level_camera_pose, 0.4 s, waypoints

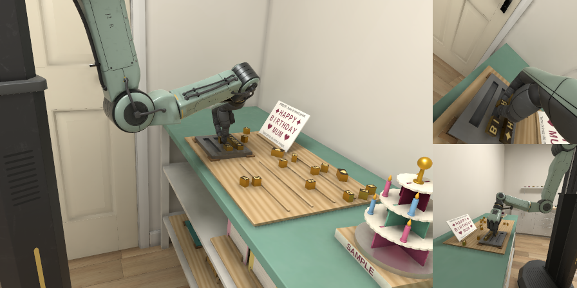R 45 396 1050, 8 99 7, -37 -3 93, 2, tips 20 41 148, 21 71 150, 8 54 75, -14 51 67. Base. Camera 452, 2 38 93, 100 -6 0
R511599513508599507463497593002t500500500i500500500m500500500r500500500 B500500500

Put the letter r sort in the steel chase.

R512600512510599509467495594000t501509497i501491497
